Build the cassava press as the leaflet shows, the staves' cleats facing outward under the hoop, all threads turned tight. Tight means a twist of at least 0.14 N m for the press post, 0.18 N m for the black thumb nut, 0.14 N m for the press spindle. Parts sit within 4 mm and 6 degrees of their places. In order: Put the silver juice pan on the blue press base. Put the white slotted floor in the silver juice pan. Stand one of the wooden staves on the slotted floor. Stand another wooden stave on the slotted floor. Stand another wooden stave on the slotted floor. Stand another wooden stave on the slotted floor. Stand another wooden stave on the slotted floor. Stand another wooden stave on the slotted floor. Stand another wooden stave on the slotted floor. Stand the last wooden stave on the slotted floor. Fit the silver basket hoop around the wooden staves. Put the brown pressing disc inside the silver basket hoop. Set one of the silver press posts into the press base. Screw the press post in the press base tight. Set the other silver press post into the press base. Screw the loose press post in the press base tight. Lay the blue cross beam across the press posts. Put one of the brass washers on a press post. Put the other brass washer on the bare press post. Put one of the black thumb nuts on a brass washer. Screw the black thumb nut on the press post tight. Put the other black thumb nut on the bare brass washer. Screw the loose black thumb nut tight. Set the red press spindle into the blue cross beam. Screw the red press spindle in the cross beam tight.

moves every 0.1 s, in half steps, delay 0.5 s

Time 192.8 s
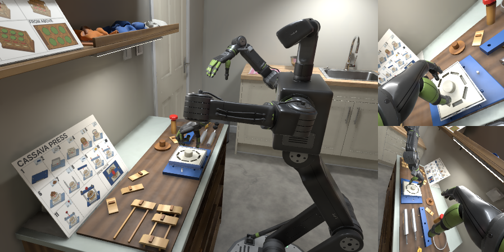C523 R538582609480597483426474438096t515488623i521606624m504606625r487607622l472604602e618592638 L499644534499600500596501472062t515502625i520404626m505444606r490460565l478460558e508570456

Ri499500500m500493500r500499500
Ri497500500m500467494r500480501l501492504
Ri495500500m501444473r501448487l503463506
Ri495500500m502449457r502437457l507439486
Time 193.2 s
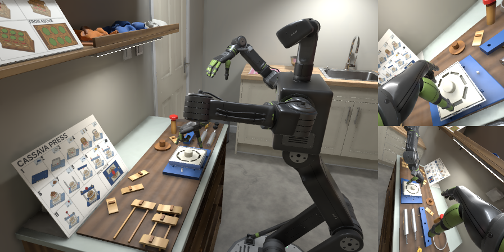C523 R538582609480597483426474438096t515488623i521606624m504606625r487607622l472604602e618592638 L499644534499600500596501472071t515512623i515394624m506456575r490460566l479460559e508570456

Rm502472460r502458447l506446460
Rm501492478r502485460l505473455
Rm501497492r501499487l501496473
Rm500499495r500500498l500500491
Rm500500496r500500498
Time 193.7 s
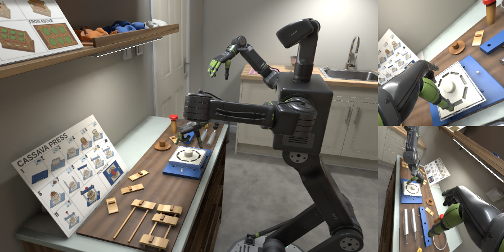C523 R538582609480597483426474438080t515488623i517605624m505560610r488568617l473580609e618592638 L499644534499600500596501472072t515512623i515394624m506456574r490460566l479460559e508570456

Rr500500498l500500498
Rr500500498
Rr500500498l500500498 L496496495500502500500t500488501i500507502
Rl500500498 L476496485500508500500t500484501i500512502
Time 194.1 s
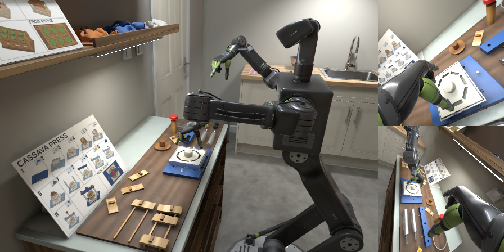C523 R538582609480597483426474438072t515488623i515605624m506543578r490540569l479539564e618592638 L499644534499600500596501472072t515512623i515394624m506456574r490460566l479460559e508570456

L454494471500512500500t500486501
L433494460500518500500t500488500i500512500
L420494454500522500500t500487500i500510500e507492440
L417496452500524500500t500487500i500510500e508492446
L418496454502524501500t500488500i500511500e509496448
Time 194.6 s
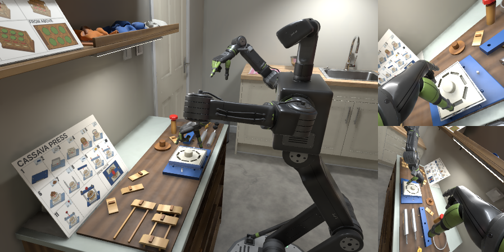C523 R538582609480597483426474438072t515488623i515605624m506544575r490540567l479539561e618592638 L499644534499600500596501472068t515509624i515396624m506456574r490460566l479460559e508570455

L416496454502522501500t500490500i500511500
L417498452500522500500i500511500
L419502453500524500500t501497499i501506499
L419508453500524500500t500501500i500503500
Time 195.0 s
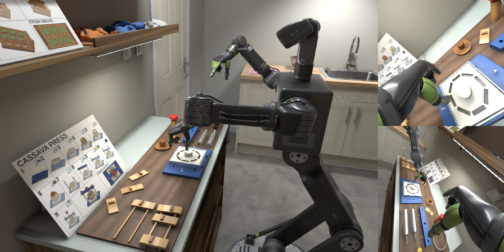C523 R538583608480597483426474438072t515488623i515605624m506544575r490540566l478539560e618592638 L483643526500600500591500458038t515488624i515413626m506456574r490460566l479460559e509569441

L422520455500522500500t501495499i501508499
L432530462499520502500t500501500i499500500
L453528473499514502500t500493499i500507499m500500499
L474518484501508503500t499501500i499499500m500501500
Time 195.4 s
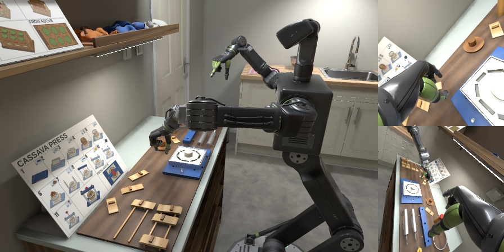C523 R538582609480597483426474438072t515488623i515605624m506544575r490540566l478539560e618592638 L467643518500600500583500445022t515478625i515425626m506456574r490460566l479460559e510569434

L489508490501504503500
L497502494500502500500t500503501m500500501
L500500496500502500500
L499500497
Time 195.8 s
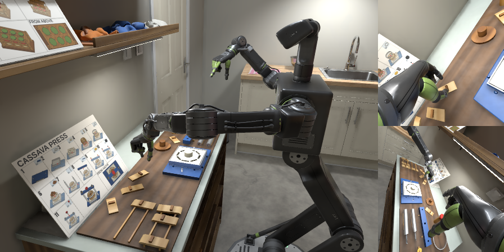C523 R538582609480597483426474438072t515488623i515605624m506544575r490540566l478539560e618592638 L450647509500600500574500432016t516475624i516431625m506456574r490460566l479460559e510575433

hold
hold
hold
hold
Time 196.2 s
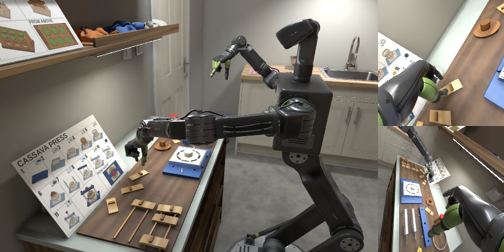C523 R538582609480597483426474438072t515488623i515605624m506544575r490540566l478539560e618592638 L446650507500600500571500429016t515476624i515431625m506457574r490460566l479460559e510579433

hold
hold
hold
hold
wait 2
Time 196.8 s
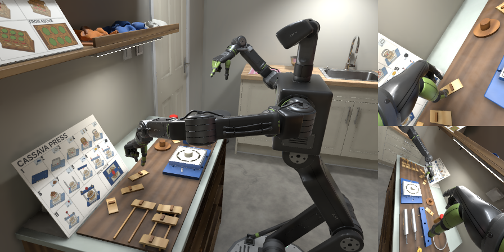C523 R538582609480597483426474438072t515488623i515605624m506544575r490540566l478539560e618592638 L446651507500600500570500429018t515476625i515431625m506457575r490460566l479460559e510579434

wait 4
L504520497
L505540498e496518512
L503548499e496522516
L501540498
L504534497
L504526497t500494500i500504500
L504516497
L501508498t500494500i500504500
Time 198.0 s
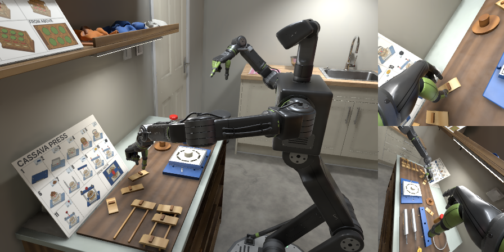C523 R538582609481597483426474438072t515488623i515605624m506544575r490540566l478539560e618592638 L446656507500600500570500429018t515476625i515431625m506457575r490460566l479460559e510581434

Lt500495500i500504500
Lt500500499i500504500
Lt500498499i500501500
Lt501493498i501505498m500500499r500500499
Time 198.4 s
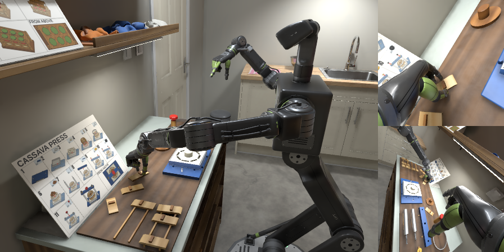C523 R538582609480597483426474438072t515488623i515605624m506544575r490540566l478539560e618592638 L446663507500600500570500429014t515474625i515432625m506457575r490460566l479460559e510585436

Lt501488497i501508497m500500497r500500497l500500498
Lt501487497i501510497l501500497
Lm500500497r500500497
Lm500500497r500500497l501499498
Lm500500497l500500498
Lt501489497i502510497m500500497r500500497l500500498
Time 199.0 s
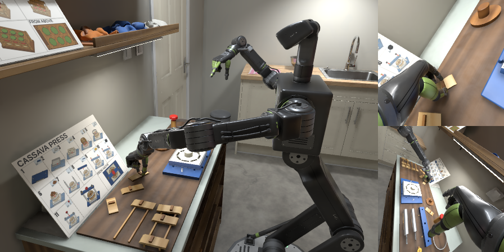C523 R538582609481597483426474438072t515488623i515605624m506544575r490540566l478539560e618592638 L446664507499600500570500429010t515471624i515435625m506456574r490460566l479460559e510586437

hold
Lm500500497r500500497l500499498
hold
Lm500500497r499499498l500499498
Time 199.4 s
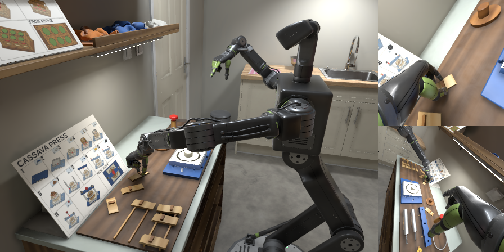C523 R538582609480597483426474438072t515488623i515605624m506544575r490540566l478539560e618592638 L446664507499600500570500429008t515469624i515435625m506456571r490460562l479460556e510586437

hold
R501498494t500504501i500492501 Lm500499497r500499499l500499498
R494502477t500512502i500483502 L504482497
R484506453500498500500t500511501i500484501 L505464498503500499500r500499499
R475510428t500513500i500487500 L522446505512500490500
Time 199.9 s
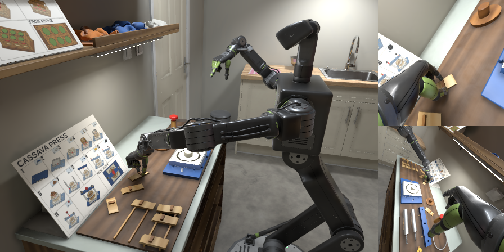C523 R538582609480597483426474438072t515488623i515605624m506544575r490540566l478539560e618592638 L446664507500600500570500429009t515469624i516435625m506456566r491460558l479459553e510586437

R469512409500496500500t500510500i500488500 L546438515523500478500
R466514401t500511500i500487500 L566434521533500468500r500499499
R466514401500496500500t500512500i500488500 L576436524538500461500e513506457
R465514403499496502500t500511500i500488500 L582438525539500460500e514510460
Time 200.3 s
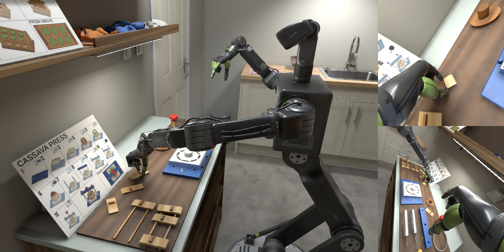C523 R537583606481597483426474438058t515495625i515593625m506544575r490540566l478539560e617592638 L446662507499600500570500429009t515469624i516435625m506455563r490459557l478458551e510585436

R466514405499496502500t500510500i500495500 L584438529540502458500e520518458
R466514405500496500500t500509500i500495500 L584440529542500459500
R467516404500496500500t500510500i500496500 L584442529542500459500
R465514403499496502500t500505499i500492499m500500499 L584442529543500457500
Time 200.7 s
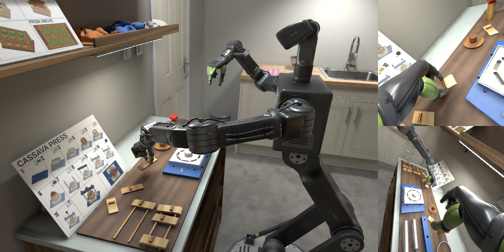C523 R529587585482597483428475435034t515511625i515575625m506544575r490540566l478539560e601597636 L460648512520596522571501429009t515469624i516435625m506455563r490458556l478458551e512583426

R466514405t500503500i500498500m500500499 L584444529542502459500
R466514405499496502500t500508498i501492498 L585444531542502459500
R467516408t501518495i502485495m500500497r500500497l501500497 L583446530539500460500
R470524419502498501500t500501500i500502500m500500501r500501500l501500500 L563458522530500468500
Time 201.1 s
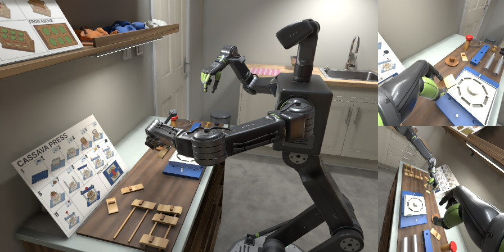C523 R522590567482597483430475434020t515521625i515569625m506544574r490540566l478539560e589599632 L476636518543579545571501430009t515469624i516435625m506455563r490457556l478458551e515586419

R475530435502498501500i499508502r500500501 L540474514519500481500e514542499
R484532462 L522486509510500489500e510534503
R492530485 L515492506505500494500e507524504
R499520497 L509494505504500497500e503512504
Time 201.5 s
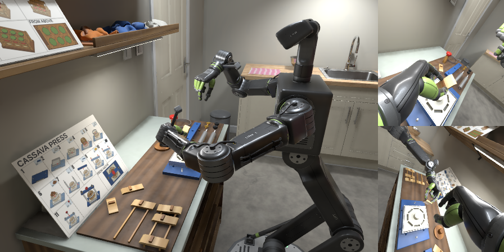C523 R514593546482597482432475432008t515529624i516562624m506543573r490540566l478539560e571601622 L494623526562546563571501429009t515469624i516435625m506455563r490457556l478458551e520594413

R503510499
R502504501
R500502500
hold
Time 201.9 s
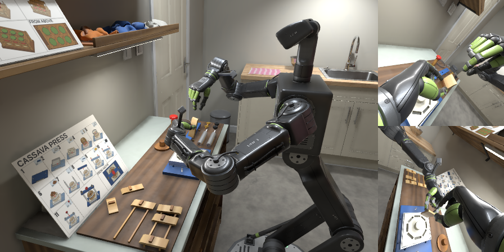C523 R509600534483597482432475431011t515528624i516565625m506544574r490540566l479539560e562603614 L502617528567529568571501430009t515469624i516435625m506455563r490457556l478458551e523602412

R503498499
hold
hold
hold
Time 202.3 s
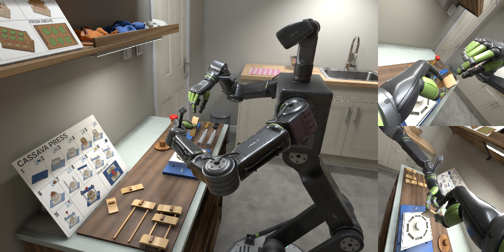C523 R509602534482597482432475431012t515528624i515566625m506544575r490540566l479539560e563605614 L503617529567527569571501430009t515469624i516435625m506455563r490457556l478458551e524604412

hold
R504498502
L504498502
R504498502
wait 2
R499518497499498502500t500503500i500498500
R496538495498496504500t500504499i500496499m500500499r500500499l500500499
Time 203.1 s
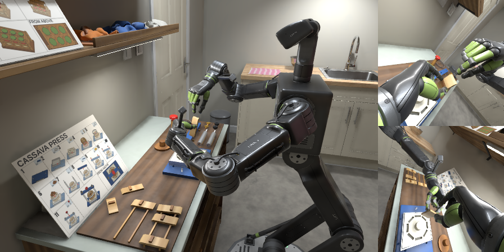C523 R509603534482597482432475431012t515528624i515566625m506544575r490540566l479539560e563605614 L503617529567527569571501430009t515469624i516435625m506455563r490457556l478458551e524604412

R496546495496498503500t500502500i500498500m500500499r500501500l500501500
R494540495t500503499i500497499r500500499l500500499
R497528494t500502501i500498501m500500501r500500501l500500501
R499512497i500497501m500500501
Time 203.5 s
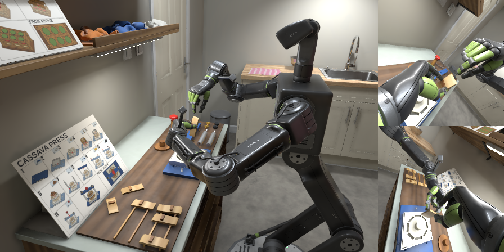C523 R509604534482597482433474431011t515528624i515566625m506544575r490540566l479539560e564606614 L503617529567527569571501430009t515469624i516435625m506455563r490457556l478458551e524604412

Rt500502501i500497501
Rt500505500i501494500
Rt500505500i501493500l500500499
Rt500505500i501493500
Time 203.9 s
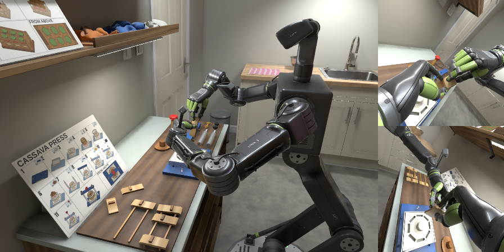C523 R507612533481596480434472430007t515531624i516562625m506544574r490540566l479539559e567611614 L503617529567527569571501430009t515469624i516435625m506455563r490457556l478458551e524604412

Rt499502500i500496500
Rt500505498i501494497m500500499r500500499
R503500499t501510496i502490495m500500497r500500497l500501498
Rt501513495i502488494l501500497
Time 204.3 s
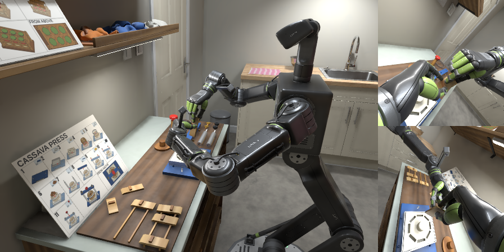C523 R507613532481596480434472430001t515535625i516558626m506543574r490540567l479539560e567612613 L503617529567527569571501430009t515469624i516435625m506455563r490457556l478458551e524604412

Rt501512496i502488496m500500497r500500497l501501497 Lt501492498i500508498
Rm500500497r500500497l501501498 Lt500497499i500503499
Ri502488496m500500497r500500497l500500498 Lt500501500i500499500
Rm500500497r500500497l500500498 Lt500503500i500496500
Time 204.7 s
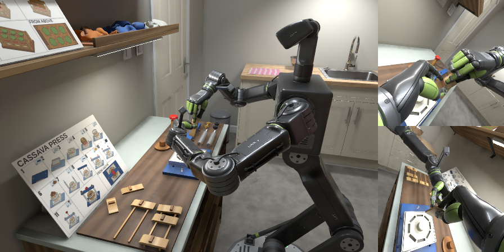C523 R507613532481596480434472430000t515536625i516555626m506544574r490540566l479539559e567612613 L503617529567527569571501430009t515469624i516435625m506455563r490457556l478458551e524604412

L499498497t500504500i500496500
Rm500500497r500500497l500501498 L485492481
R501498503500502500500 L469486461499502502500t500507500i500496500m500501502r500501502l500501501
R491508504497514496500 L460496438495510513500t500507500i500495501m500501506r500501504l500502504
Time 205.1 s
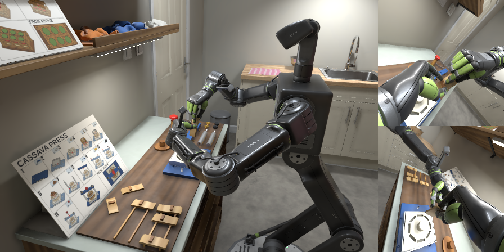C523 R507613532481596480434472430000t515537624i517555626m506544569r490540562l479540555e567613613 L503617529567527569571501430010t515471624i515435625m506455563r490457556l478458551e524604412

R480518508496530491500m500500497r500501498l500501498 L465512421491518527500m500502507r500502507l501503504
R471528512494546486500 L474528412487524538500m500501507r500501506l501501505e507486483
R465534515490556484500 L482536409485528546500i500499500m500500506e504482484
R464538517491560482500m500501499r499502499 L484538410484530548500r500500502l500500503e505484487
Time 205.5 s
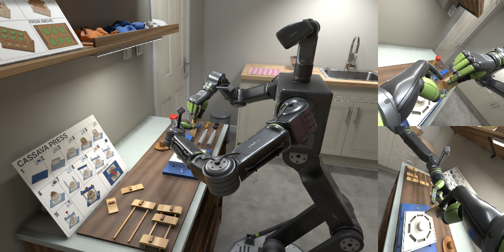C523 R507613532481596480434472430000t515537624i516555626m506544567r491540559l479540553e567613613 L500616526567527569571501430016t515474624i515431625m506455563r490457556l478458551e524604411

R462538516491562482500 L485540408483532550500r500500502e504486488
R461536518491562482500 L487542409483532550500l500500502e507486486
R461540518491562482500 L488542410484530548500r500500502e512490481
R464538517490558484500 L488540412484530548500e512488481
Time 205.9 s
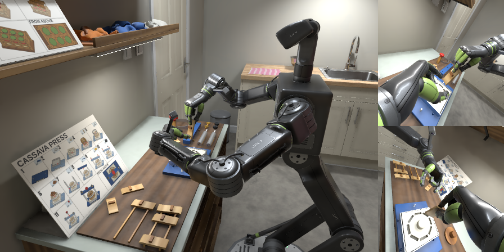C523 R502618535484597481416476451000t515537624i516555626m507544564r491541557l478542551e566614612 L493621509568547557560509420023t515481624i515426626m506457571r490460563l479461556e526602408

R469540515492550485500 L488542410482532547500e516488479
R481536510496532491500 L490542411482530547500e519488476
R495530506499514497500 L491544409483530550500
R501520503 L491544409483532550500
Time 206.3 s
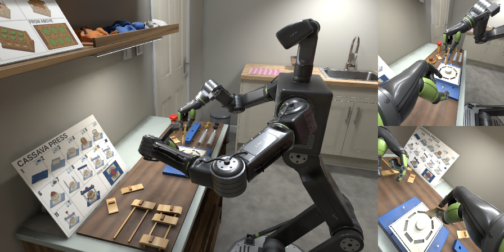C523 R494627538489598481401488495000t515537624i516555626m507545563r490542556l478542551e563619605 L489631488556575535535517408024t515481624i515426626m506457574r490460565l479461559e528598404

R504512502 L493542415485530546500
L494530438489522535500
R502500501 L497518462492514520500
L499508481494506511500
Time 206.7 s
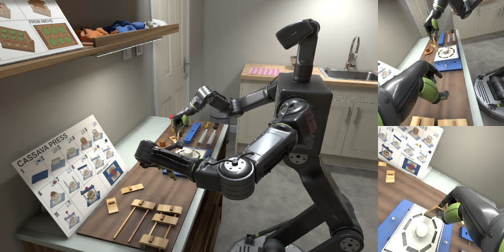C523 R488635540492597479403498525000t515537624i516555626m507545563r490542556l478542551e560622598 L485642468531594514509512401024t515481624i515426626m506457574r490460566l479460559e532596398

L500504491497502505500
L502500496498502504500
R504498502
hold
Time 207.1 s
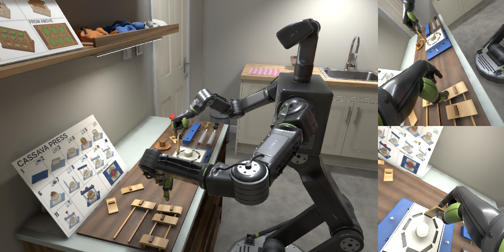C523 R488638540492597479403497526000t515537624i516555626m507545563r490542556l478542551e561623598 L482650451503600502487502401024t515481624i515426626m506457574r490460566l479460559e539594392

hold
R502498501
hold
hold
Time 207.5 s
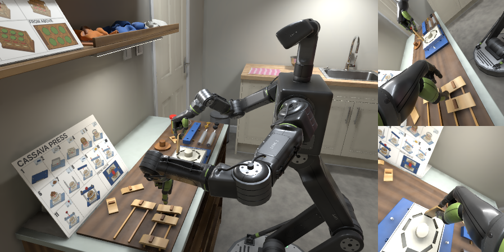C523 R488638541492598479403497526000t515537624i516555626m507545563r490542556l478542551e561624598 L482651449499600499485499401024t515481624i515426626m506457574r490460566l479460559e540594391

L503498504
hold
Rt503511497r500501500
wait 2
R504500502498504499500
R502504501496506498500
R501508503498506499500
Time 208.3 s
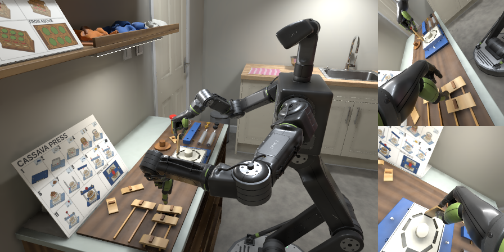C523 R488638540492598479403497526000t515537624i516555626m507545563r490542556l478542551e561624598 L482651449499600500485499401024t515481624i515426626m506457574r490460566l479460559e540594391

R501510503
R504510502
R504506505
R505502507
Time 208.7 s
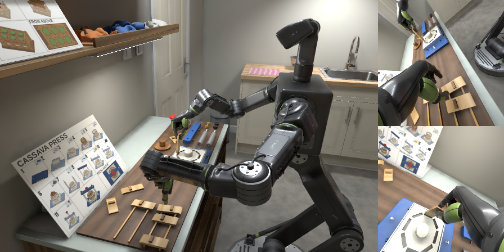C523 R488638540492597479404498527000t516537624i516555626m507545563r490543556l478542551e561624597 L482651449499600499485499401024t515481624i515426626m506457574r490460566l479460559e540594391

R504502502504500500500
R501502494511500497500
R498500487514500496500
R498500487515502497500
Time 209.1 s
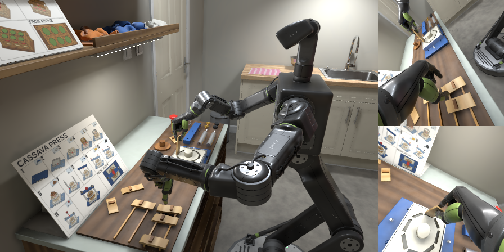C523 R488641541492597479404498529000t516537624i516555626m507545563r490543556l478542551e562625597 L482651449499600499485499401024t515481624i515426626m506457574r490460566l479460559e540594391

R498502490515500497500
R500502491514500496500
R498502490514500496500t501511496
R498504490514500496500
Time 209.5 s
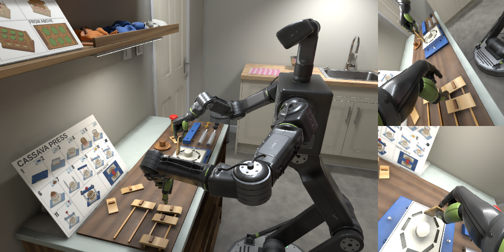C523 R488642541493598482404498529000t516537624i516555626m507545563r490543556l478542551e561625596 L482651449499600499485499401024t515481624i515426626m506457574r490460566l479460559e540594391

R502506492510500498500
R504506497505500503500
R505506498502500505500
hold
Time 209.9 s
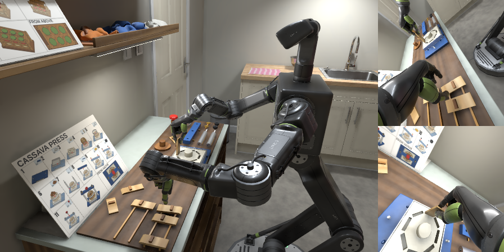C523 R487643538496600494404498529000t516537624i516555626m507545563r490543556l478542551e556622591 L482651449499600499485499401024t515481624i515426626m506457574r490460566l479460559e540594391

R504502502
hold
hold
Rt501507498i501493498 L502518501
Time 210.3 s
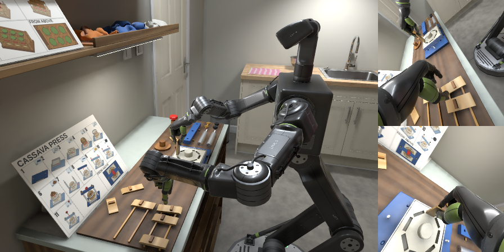C523 R487644537497600500404497529000t516537624i516555626m507545563r490543556l478542551e555622589 L482651449499600500485499401024t515481624i515426626m506457574r490460566l479460559e540594391

R504502502500502500500t500501500i500499500 L503538499502500501500
Rt500498500i500502500 L503546499
Rt500496500i500503500 L503540499500502500500
Rt500492500i499509499m500500502r500499501l500499501 L503532499500502500500
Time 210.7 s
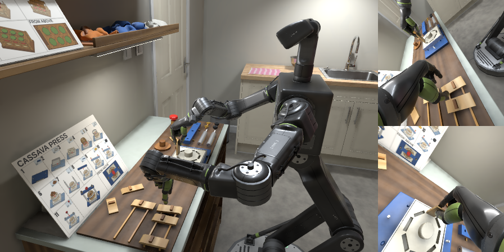C523 R487644537495600500404495529000t516537624i516555626m507545563r490543556l478542551e555622589 L482651449499600500485499401024t515481624i515426626m506457574r490460566l479460559e540594391

R503494504t500498500i499503500r500499502l500498502 L504524502t500495500i500505500
R504478502t500494500i499508500m500497504r500497503l501498503 L504514502
R502460501500498500500t500497500m500498505r500499506l501499505 L502506501t500495500i500506500
R503450499i500504499m500500504r500500504 L502500501t500496500i500506500
